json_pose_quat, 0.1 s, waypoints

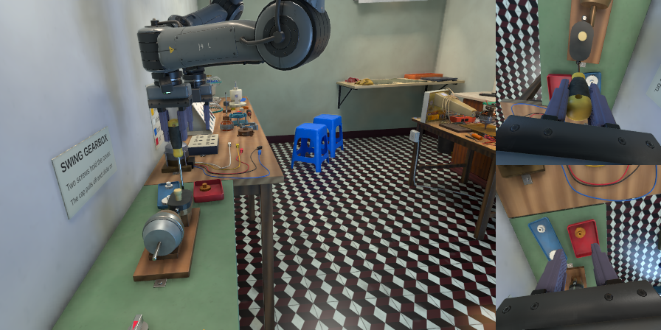R 271 -205 207, 0 0 -100, -100 -9 0, 40. L 301 -20 226, 0 -1 -100, 100 0 0, 30. Base. Camera 120 704 409, 1 -94 -35, -100 1 -4
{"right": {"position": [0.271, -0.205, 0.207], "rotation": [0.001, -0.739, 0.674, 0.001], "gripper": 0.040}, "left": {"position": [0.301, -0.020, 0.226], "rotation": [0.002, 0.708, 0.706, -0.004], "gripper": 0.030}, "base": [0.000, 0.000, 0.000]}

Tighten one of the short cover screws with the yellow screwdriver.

{"right": {"position": [0.271, -0.204, 0.207]}, "left": {"position": [0.300, -0.020, 0.222], "rotation": [0.001, 0.849, 0.528, -0.005], "gripper": 0.000}}
